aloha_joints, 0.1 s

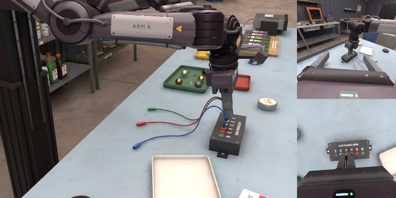R joints 51 -8 -25 43 -59 -76 -105, 628 6 67, 17 3 -99, 13 -99 0, 7. L joints -26 26 16 133 -44 -11 -146, 464 168 234, 78 -57 -26, -61 -79 -7, 110. Torso joints 847. Camera 801 -743 446, -43 80 -42, 88 47 0
[-0.449, 0.453, 0.283, 2.327, -0.764, -0.195, -2.557, 1.00, 0.892, -0.134, -0.432, 0.743, -1.037, -1.325, -1.833, 0.06, 0.847]

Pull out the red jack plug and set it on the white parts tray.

[-0.447, 0.453, 0.282, 2.326, -0.764, -0.195, -2.556, 1.00, 0.896, -0.141, -0.404, 0.753, -1.069, -1.353, -1.815, 0.00, 0.847]
